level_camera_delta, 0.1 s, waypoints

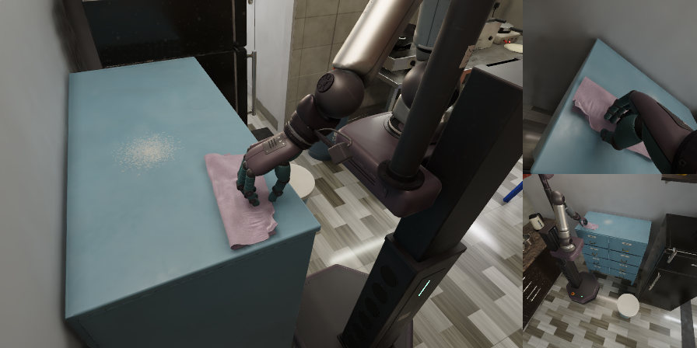R 14 434 427, -3 100 2, -98 -2 -19, 18, tips 15 30 124, 21 63 126, 4 63 125, -12 63 122, -28 65 109. Camera 1575, 1 66 75, 100 -2 0

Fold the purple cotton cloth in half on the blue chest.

R495502549500503500501t500499500i500501499m500499500r500500500l500500500
